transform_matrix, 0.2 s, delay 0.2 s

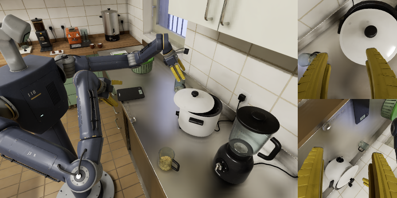R 399 161 295, 18 69 -70, -6 72 69, 96. L 712 424 319, 53 14 -84, 13 -99 -8, 79. Camera 759 -474 802, -22 76 -61, 96 28 0
right matrix: -0.982 -0.062 0.176 0.399 0.077 0.722 0.688 0.161 -0.170 0.689 -0.705 0.295; gripper: 0.096
left matrix: 0.838 0.133 0.529 0.712 0.066 -0.987 0.143 0.424 0.542 -0.085 -0.836 0.319; gripper: 0.079

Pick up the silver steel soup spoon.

right matrix: -0.841 0.514 0.171 0.410 0.535 0.741 0.406 0.215 0.082 0.433 -0.898 0.186; gripper: 0.075
left matrix: 0.904 0.078 0.421 0.782 0.065 -0.997 0.044 0.362 0.423 -0.012 -0.906 0.317; gripper: 0.070
